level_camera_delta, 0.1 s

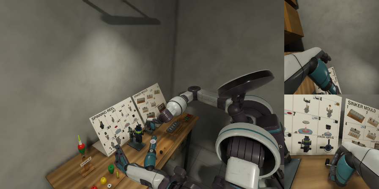R 28 804 1014, -31 94 -11, -44 -4 90, 0, tips 24 46 133, 27 67 135, 9 55 83. L -33 408 436, -14 -12 98, 97 -24 11, 119, tips 21 14 152, 30 -130 154, 6 -130 154. Base. Camera 817, -1 41 91, 100 3 0

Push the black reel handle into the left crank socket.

R501499500499479500500t501504498i501496498m500500497 L500500500t500500500i500500500m500500500 B500500500
